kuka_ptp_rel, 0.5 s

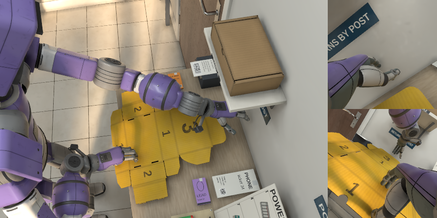R joints 34 45 -89 130 -41 -77 88, 302 -63 21, 40 7 -91, 90 16 41, 63, tips 15 7 124, 21 85 125, 4 85 125, -12 86 122. L joints 77 -6 -55 36 8 -48 50, 708 -28 116, 26 0 -97, -97 1 -26, 40, tips 62 -55 111, 24 -116 118, 4 -105 129, -14 -96 123. Torso joints 511. Base. Camera 392 -522 1214, 7 47 -88, 98 -18 -2

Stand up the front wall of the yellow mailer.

R: PTP_REL {A1 0.12, A2 -0.05, A3 0.09, A4 -0.22, A5 0.30, A6 0.19, A7 0.04}
R: GRIP(64.3)
R: SET_thumb({thumb_x 0.2, thumb_y 1.6, thumb_z 1.0})
L: PTP_REL {A1 0.40, A2 -0.61, A3 0.08, A4 -1.87, A5 0.26, A6 1.04, A7 -0.32}
L: GRIP(18.7)
L: SET_thumb({thumb_x -11.9, thumb_y -23.0, thumb_z -18.2})
L: SET_index({index_x -1.2, index_y 11.5, index_z 5.3})
L: SET_middle({middle_x -0.1, middle_y -5.2, middle_z -5.1})
L: SET_ring({ring_x -0.7, ring_y -12.9, ring_z -8.9})
SET_base({forward -0.3, left -0.2, turn_left 0.00})
